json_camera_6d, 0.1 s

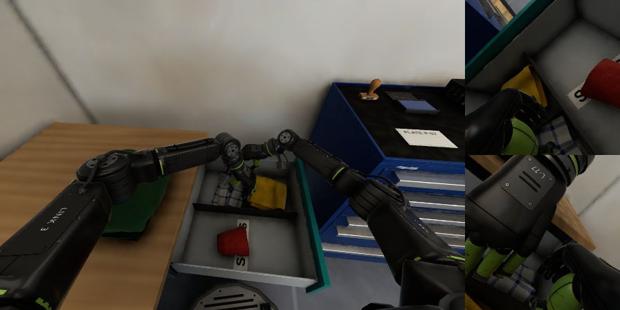R 47 57 736, -24 64 73, -96 -28 -7, 34, tips 15 22 124, 21 72 125, 4 72 125, -13 72 122, -28 74 109. L 19 140 660, -31 63 71, -94 -32 -13, 36, tips 14 -22 124, 21 -72 125, 4 -72 125, -13 -73 122, -27 -75 109. Base. Head -6 46. Camera 1303, 0 -69 -72
{"right": {"position": [0.047, 0.057, 0.736], "rotation": [-0.155, 0.715, -0.682, -0.959, -0.276, -0.071], "gripper": 0.034, "thumb": [0.015, 0.022, 0.124], "index": [0.021, 0.072, 0.125], "middle": [0.004, 0.072, 0.125], "ring": [-0.013, 0.072, 0.122], "little": [-0.028, 0.074, 0.109]}, "left": {"position": [0.019, 0.140, 0.660], "rotation": [-0.145, 0.707, -0.693, -0.940, -0.318, -0.127], "gripper": 0.036, "thumb": [0.014, -0.022, 0.124], "index": [0.021, -0.072, 0.125], "middle": [0.004, -0.072, 0.125], "ring": [-0.013, -0.073, 0.122], "little": [-0.027, -0.075, 0.109]}, "base": [0.000, 0.000, 0.000], "head": [-0.099, 0.800]}

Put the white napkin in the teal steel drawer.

{"right": {"position": [0.047, 0.041, 0.719], "rotation": [-0.155, 0.715, -0.682, -0.959, -0.276, -0.071], "gripper": 0.039, "thumb": [0.015, 0.019, 0.124], "index": [0.021, 0.073, 0.125], "middle": [0.004, 0.073, 0.125], "ring": [-0.013, 0.074, 0.122], "little": [-0.028, 0.076, 0.109]}, "left": {"position": [0.018, 0.119, 0.637], "rotation": [-0.128, 0.708, -0.694, -0.944, -0.301, -0.133], "gripper": 0.039, "thumb": [0.015, -0.020, 0.124], "index": [0.021, -0.074, 0.125], "middle": [0.004, -0.074, 0.125], "ring": [-0.013, -0.074, 0.122], "little": [-0.027, -0.076, 0.109]}, "base": [0.000, 0.000, 0.000], "head": [-0.097, 0.800]}
